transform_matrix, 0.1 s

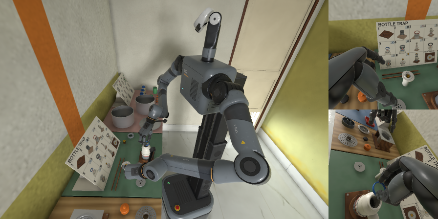R 368 -50 204, 1 0 -100, 83 56 0, 19, tips 17 30 123, 25 65 124, 6 67 125, -14 43 56. L 482 160 238, -9 -57 -82, -99 15 1, 58, tips 17 5 123, 28 -97 125, 6 -44 75, -13 -40 67. Base. Camera 501 663 930, -28 -79 -54, -95 30 4
right matrix: -0.564 0.826 0.006 0.368 0.826 0.564 -0.002 -0.050 -0.005 0.004 -1.000 0.204; gripper: 0.019; thumb: 0.017 0.030 0.123; index: 0.025 0.065 0.124; middle: 0.006 0.067 0.125; ring: -0.014 0.043 0.056
left matrix: -0.118 -0.989 -0.092 0.482 -0.811 0.150 -0.565 0.160 0.572 0.008 -0.820 0.238; gripper: 0.058; thumb: 0.017 0.005 0.123; index: 0.028 -0.097 0.125; middle: 0.006 -0.044 0.075; ring: -0.013 -0.040 0.067
base: 0.000 0.000 0.000

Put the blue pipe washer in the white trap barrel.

right matrix: -0.512 0.859 -0.003 0.370 0.859 0.512 -0.005 -0.073 -0.003 -0.005 -1.000 0.190; gripper: 0.004; thumb: 0.018 0.042 0.120; index: 0.025 0.061 0.123; middle: 0.006 0.060 0.122; ring: -0.013 0.042 0.057
left matrix: -0.118 -0.989 -0.092 0.483 -0.812 0.149 -0.565 0.160 0.572 0.008 -0.820 0.238; thumb: 0.016 0.005 0.123; index: 0.029 -0.097 0.124; middle: 0.006 -0.044 0.074
